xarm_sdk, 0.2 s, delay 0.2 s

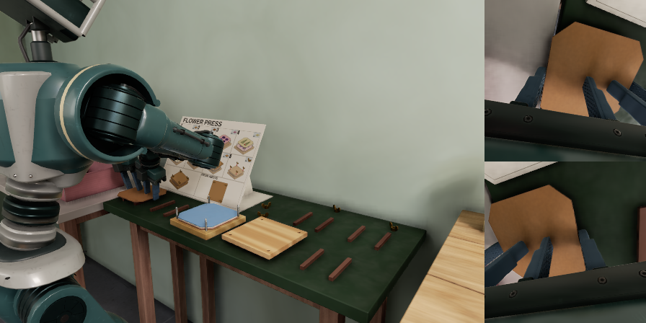R 398 187 24, 16 28 -95, 1 -96 -28, 38. L 396 289 28, 16 -17 -97, 2 -98 18, 54. Base. Camera -293 -814 434, 74 62 -25, 64 -77 -2
right.set_servo_cartesian([398.4, 187.2, 24.2, -163.3, -8.8, -2.0])
right.set_gripper_position(296)
left.set_servo_cartesian([396.3, 289.4, 27.9, 169.4, -9.0, 3.1])
left.set_gripper_position(417)
base.move(0.0, 0.0, 0.0)

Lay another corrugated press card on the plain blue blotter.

right.set_servo_cartesian([396.8, 185.4, 76.1, -162.2, -8.9, -1.9])
right.set_gripper_position(287)
left.set_servo_cartesian([395.3, 277.5, 78.0, 168.4, -9.0, 2.8])
left.set_gripper_position(408)
base.move(0.0, -0.1, 0.0)
